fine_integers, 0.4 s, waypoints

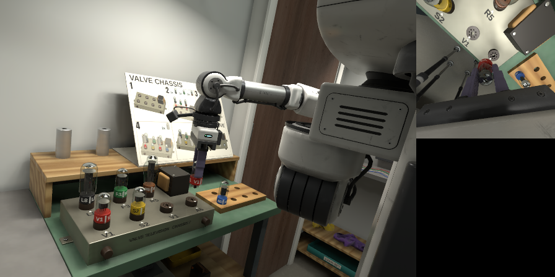R 532 -61 159, 0 0 -100, 75 -66 0, 28. Base. Camera 142 474 385, 56 -80 -20, -79 -59 16
53230,-6120,15880,-28625,-12943,45,2774,0,0,0

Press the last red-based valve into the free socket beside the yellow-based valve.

56347,-93,14752,-29500,-10752,-12,43,-28,-34,-1
